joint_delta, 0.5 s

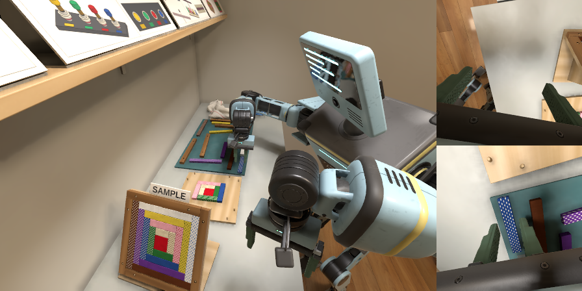R joints 127 71 -80 132 -83 98 6, 397 -308 61, 0 0 -100, 82 -57 0, 31. L joints 159 31 -106 77 -63 99 80, 580 210 226, 0 -1 -100, 60 -80 0, 110. Torso joints 260. Base. Camera 779 404 666, -30 -78 -55, -92 38 -3

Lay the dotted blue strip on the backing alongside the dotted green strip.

R461505483511455467501500 B500500500
